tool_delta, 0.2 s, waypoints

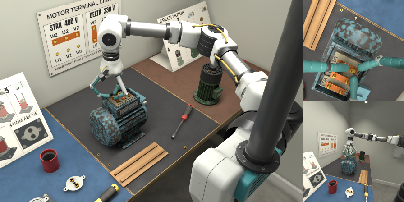R -115 762 890, 0 100 0, -67 0 74, 19, tips 0 -16 167, 14 8 168, -14 8 167. Base. Camera 947, 3 65 76, 100 -5 0

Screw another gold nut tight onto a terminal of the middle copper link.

R500500497t500500500i500500500m501501500
